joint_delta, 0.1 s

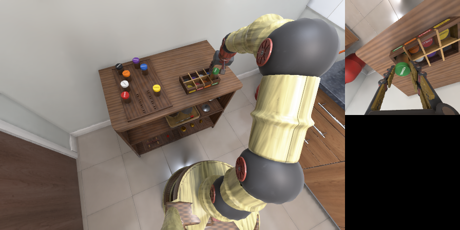R joints 8 11 29 88 1 30 -1, 700 -86 869, 36 -4 -93, 13 99 1, 43. Torso joints 63. Camera 42 189 1536, 47 -1 -88, -2 -100 0

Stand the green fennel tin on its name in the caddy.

R500503503501500494500493
